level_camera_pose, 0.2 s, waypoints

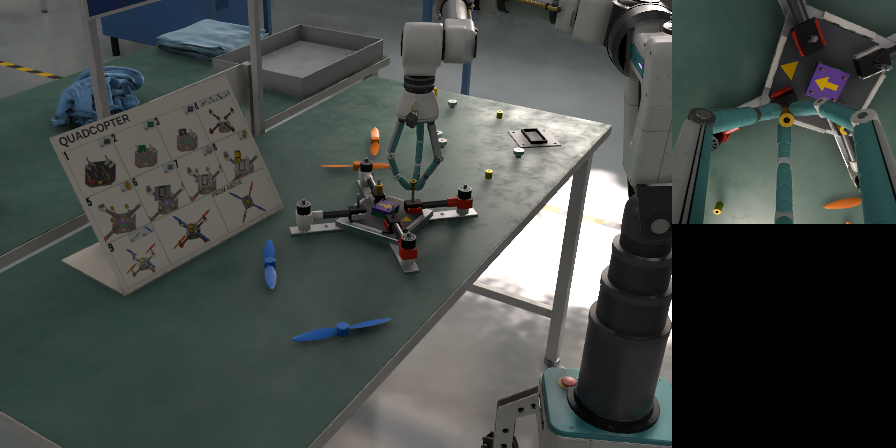R 157 729 1475, 0 100 0, -72 0 69, 11, tips 0 -9 199, 11 7 199, -12 7 199. Base. Camera 817, 0 49 87, 100 0 0
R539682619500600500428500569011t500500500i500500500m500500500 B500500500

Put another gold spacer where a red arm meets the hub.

R539683619500600500429500570000t500506498i491495497m509496497
